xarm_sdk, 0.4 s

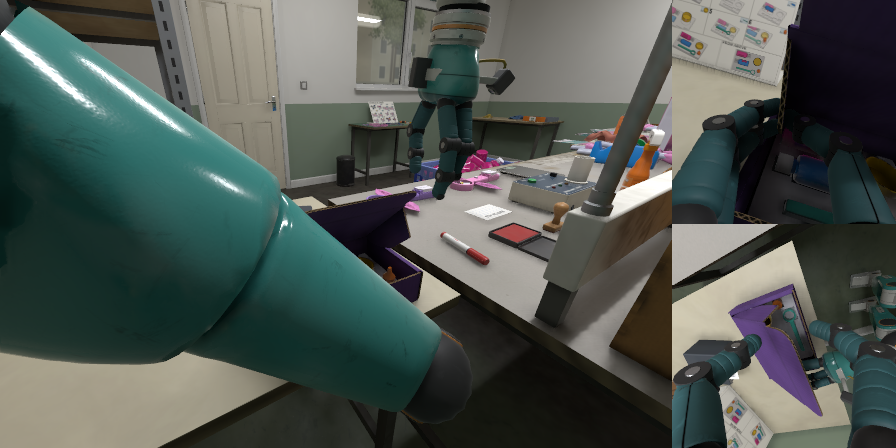R 509 -280 229, 8 5 -100, -98 17 -7, 61, tips 0 -31 145, 12 32 147, -12 63 147. L 536 -81 93, 94 31 -10, 32 -93 17, 0, tips 0 5 145, 12 -8 146, -12 -9 146. Base. Head -20 25. Camera 194 -32 323, 85 -31 -42, -34 -94 0
right.set_servo_cartesian([508.6, -279.8, 229.4, -175.9, 3.9, -99.6])
right.set_gripper_position(411)
right.move_thumb(0.0, -30.7, 145.1)
right.move_index(11.5, 31.9, 146.8)
right.move_middle(-11.5, 62.8, 147.0)
left.set_servo_cartesian([535.6, -80.9, 93.0, 120.4, -78.5, 78.4])
left.set_gripper_position(0)
left.move_thumb(0.0, 5.5, 144.6)
left.move_index(11.5, -7.9, 145.8)
left.move_middle(-11.5, -8.7, 145.9)
base.move(0.0, 0.0, 0.0)
head.move(-20.0, 25.0)

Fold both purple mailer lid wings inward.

right.set_servo_cartesian([525.0, -187.5, 244.7, -183.5, 0.4, -88.8])
right.set_gripper_position(359)
right.move_thumb(0.0, -31.7, 144.7)
right.move_index(11.5, 30.2, 146.5)
right.move_middle(-11.5, 45.7, 146.7)
left.set_servo_cartesian([535.5, -81.0, 92.0, 120.6, -78.4, 78.1])
left.set_gripper_position(4)
left.move_thumb(0.0, -17.3, 131.0)
left.move_index(11.5, 11.1, 135.9)
left.move_middle(-11.5, 14.2, 133.6)
base.move(0.1, -0.1, 0.0)
